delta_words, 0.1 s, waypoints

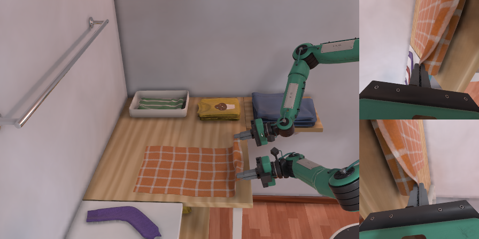R 198 948 1410, -96 27 10, -27 -96 3, 2. L 175 948 1143, -96 27 10, 27 96 -2, 2. Base. Camera 1807, -3 51 86, 100 6 0

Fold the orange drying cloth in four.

R left 36 up 34 away 4 tipnear 1 tipright 11 close 2 L left 36 up 34 away 4 tipnear 2 tipright 11 close 2 B500500500
